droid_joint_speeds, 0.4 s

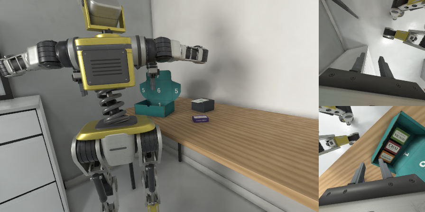R joints 79 63 -74 141 91 -97 -13, 283 -205 202, 0 0 -100, 100 0 0, 40. L joints 77 61 -73 139 91 -99 -13, 288 200 202, -1 0 -100, -100 0 1, 40. Torso joints 425. Base. Camera -650 -70 326, 95 -17 -25, -19 -98 -6

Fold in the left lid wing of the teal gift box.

[0.00, 0.00, 0.00, 0.00, 0.00, 0.00, 0.00, 0.64, 0.00, 0.00, 0.00, 0.00, 0.00, 0.00, 0.00, 0.64, 0.000, 0.047, -0.005, -0.603]
